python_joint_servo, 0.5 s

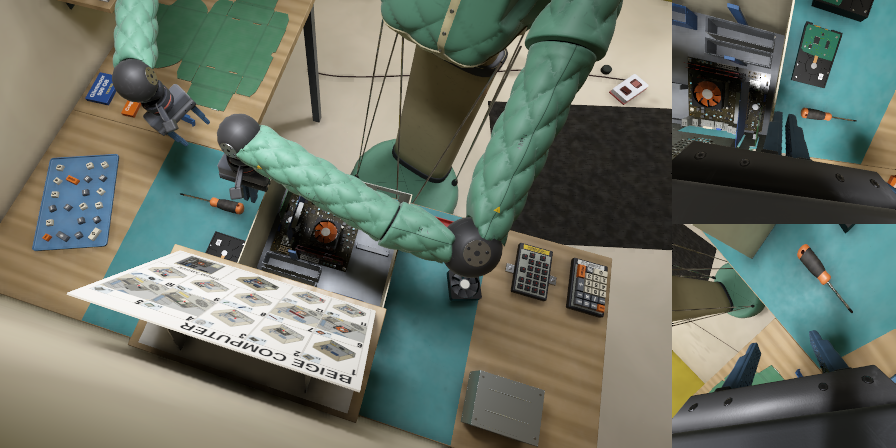R joints 54 66 -68 111 89 -85 -38, 634 -376 213, -21 20 -96, 96 -16 -24, 69. L joints 60 15 -76 103 51 -101 99, 689 -131 222, 18 3 -98, 33 -94 3, 7. Torso joints 915. Base. Camera 901 297 1138, -28 -22 -93, -60 80 -1
right.servo_j([0.945, 1.160, -1.189, 1.943, 1.559, -1.486, -0.665])
right.gripper.move(0.069)
left.servo_j([1.044, 0.267, -1.323, 1.800, 0.899, -1.755, 1.721])
left.gripper.move(0.007)
torso.move(0.915)
base.move(0.000, 0.000, 0.000)

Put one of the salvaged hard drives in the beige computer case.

right.servo_j([0.919, 1.271, -1.229, 2.086, 1.265, -1.412, -0.627])
left.servo_j([1.083, 0.160, -1.338, 1.458, 0.877, -1.618, 1.544])
left.gripper.move(0.082)
